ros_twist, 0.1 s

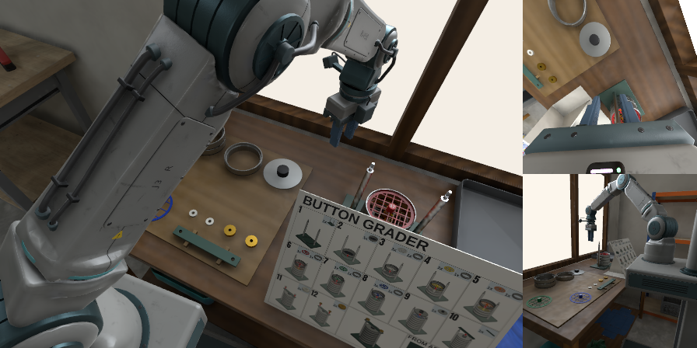R 601 -267 258, 0 0 -100, 82 -57 0, 36. Base. Camera 59 -264 753, 59 21 -78, 35 -94 2

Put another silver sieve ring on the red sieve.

twist: {linear: {x: 0.071, y: 0.229, z: -0.045}, angular: {x: -0.01, y: 0.00, z: 0.47}}
gripper: {position: 0.036}
cmd_vel: {linear: {x: 0.000, y: 0.000}, angular: {z: 0.00}}
